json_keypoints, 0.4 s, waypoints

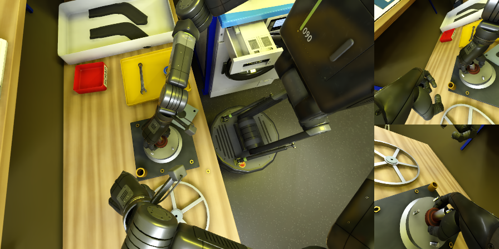R 513 48 71, 1 1 -100, 89 45 1, 43, tips 15 18 124, 24 75 125, 6 76 125, -10 42 57, -22 41 52. L 565 199 212, 0 0 -100, -70 72 0, 9, tips 17 -30 106, 18 -64 108, 6 -43 74, -10 -40 66, -21 -39 60. Base. Camera 412 222 710, -2 -31 -95, -97 23 -6
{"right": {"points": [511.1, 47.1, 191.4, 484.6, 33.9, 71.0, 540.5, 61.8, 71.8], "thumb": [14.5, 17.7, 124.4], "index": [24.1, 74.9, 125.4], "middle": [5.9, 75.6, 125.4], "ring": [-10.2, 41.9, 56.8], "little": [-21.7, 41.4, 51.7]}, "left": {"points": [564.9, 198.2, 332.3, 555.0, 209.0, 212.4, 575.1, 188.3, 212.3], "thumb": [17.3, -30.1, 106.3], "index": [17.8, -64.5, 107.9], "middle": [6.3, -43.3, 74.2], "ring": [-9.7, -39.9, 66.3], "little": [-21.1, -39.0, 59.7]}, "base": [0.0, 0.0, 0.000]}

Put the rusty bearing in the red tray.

{"right": {"points": [510.9, 46.3, 207.9, 489.0, 44.4, 87.5, 536.9, 48.6, 88.3], "thumb": [20.2, 66.3, 104.1], "index": [20.9, 48.2, 117.4], "middle": [5.2, 48.6, 115.1], "ring": [-10.5, 42.2, 56.6], "little": [-21.7, 42.4, 50.7]}, "left": {"points": [564.7, 198.0, 332.6, 554.7, 209.0, 212.6, 575.1, 188.1, 212.5], "thumb": [17.3, -29.9, 106.3], "index": [17.5, -63.8, 107.5], "middle": [6.3, -43.4, 74.4], "ring": [-9.8, -40.3, 65.9], "little": [-20.8, -39.1, 59.7]}, "base": [0.1, 0.1, 0.000]}
